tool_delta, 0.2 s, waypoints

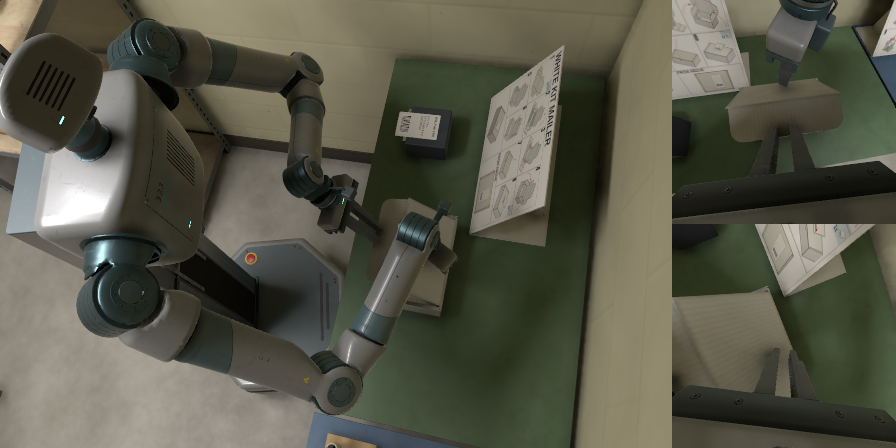R 12 1353 410, 14 99 7, 72 -5 -69, 18. L -131 1304 474, 50 84 -21, -26 -8 -96, 20. Camera 1483, -16 92 35, 99 17 0

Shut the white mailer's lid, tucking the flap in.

R497496506499500500501 L488499531499501500499
